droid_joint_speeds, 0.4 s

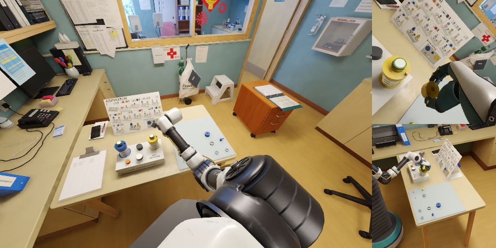R joints 19 14 92 7 -75 12, 541 -339 951, 0 0 -100, 98 -20 0, 34, tips 15 20 124, 24 69 125, 7 69 125, -10 42 56, -22 41 51. Torso joints 457. Base. Head -43 45. Camera 51 -60 1562, 52 -48 -71, -68 -73 0

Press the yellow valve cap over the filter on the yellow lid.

[0.27, -0.50, -0.07, -0.48, -0.20, -0.05, 0.80, 0.000, 0.000, 0.000, 0.000, 0.000, 0.000, 0.000, 0.000, 0.000, 0.000, 0.000, 0.000, 0.000, 0.000, 0.000, 0.000, 0.000, 0.000, 0.000, 0.00, 0.00]
